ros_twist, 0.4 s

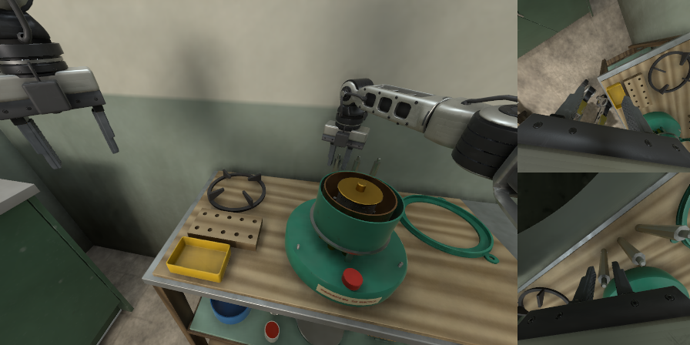R 591 -338 128, 0 0 -100, -68 -73 0, 30. L 456 223 294, 0 0 -100, 49 -87 0, 68. Base. Camera 127 -15 453, 81 -14 -58, -17 -99 0

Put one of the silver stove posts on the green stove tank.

right_twist: {linear: {x: 0.000, y: 0.000, z: 0.034}, angular: {x: 0.00, y: 0.00, z: 0.00}}
right_gripper: {position: 0.009}
left_twist: {linear: {x: 0.000, y: 0.000, z: 0.000}, angular: {x: 0.00, y: 0.00, z: 0.00}}
left_gripper: {position: 0.068}
cmd_vel: {linear: {x: 0.000, y: 0.000}, angular: {z: 0.000}}
